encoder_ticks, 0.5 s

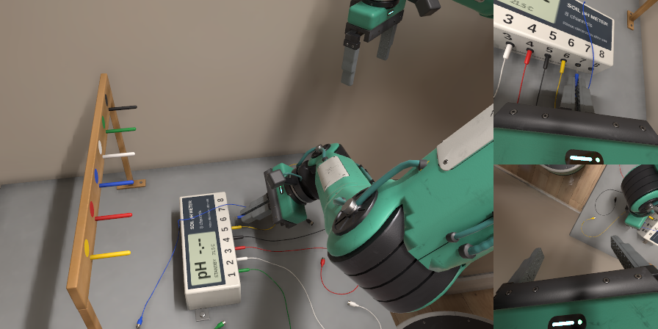R joints 34 4 -50 97 30 -114 58, 500 26 1096, 0 0 -100, 0 100 0, 110. L joints 27 28 -75 73 -12 -69 -47, 566 273 833, 58 44 -68, 76 -60 26, 4. Torso joints 937. Camera 168 702 1519, 50 -53 -68, -73 -68 0
2432,2090,1474,3146,2393,752,2703,110,2354,2363,1198,2879,1906,1258,1516,4,937

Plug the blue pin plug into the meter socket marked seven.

2433,2089,1474,3145,2393,752,2703,110,2357,2365,1200,2868,1909,1270,1514,0,937
